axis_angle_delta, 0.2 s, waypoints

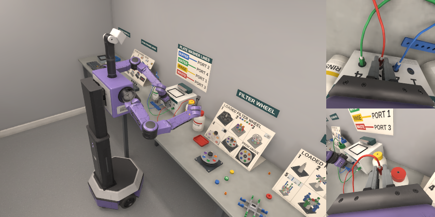R 501 -416 229, 66 65 -38, 70 -71 0, 14. L 487 -116 71, 38 -1 -93, 2 100 0, 14. Base. Camera -521 -1342 1108, 51 65 -56, 81 -59 5

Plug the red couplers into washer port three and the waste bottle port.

right position: 0.0 0.0 0.0; gripper: 0.0
left position: 0.6 0.1 0.0; rotation: -0.25 -0.93 0.26 0.4; gripper: 0.0
base: 0.0 0.0 0.0
